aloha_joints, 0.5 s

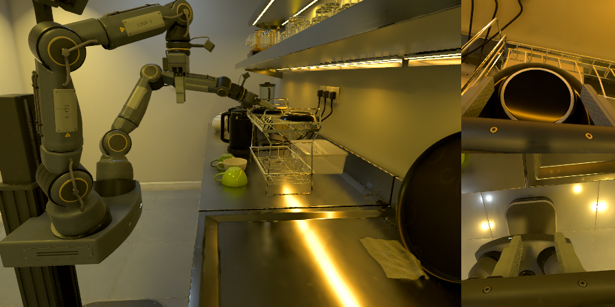R joints -43 15 -4 69 -15 109 35, 367 -88 381, 0 0 -100, 0 -100 0, 40. L joints 27 27 30 76 -74 22 -134, 705 385 307, 90 17 -40, 19 -98 0, 110. Torso joints 479. Camera 463 -937 446, 5 96 -27, 100 -6 -1
[0.479, 0.463, 0.518, 1.320, -1.299, 0.376, -2.346, 1.00, -0.744, 0.257, -0.074, 1.207, -0.267, 1.894, 0.614, 0.37, 0.479]

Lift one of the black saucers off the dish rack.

[0.480, 0.459, 0.520, 1.323, -1.294, 0.379, -2.348, 0.64, -0.745, 0.252, -0.073, 1.212, -0.267, 1.894, 0.615, 0.37, 0.479]
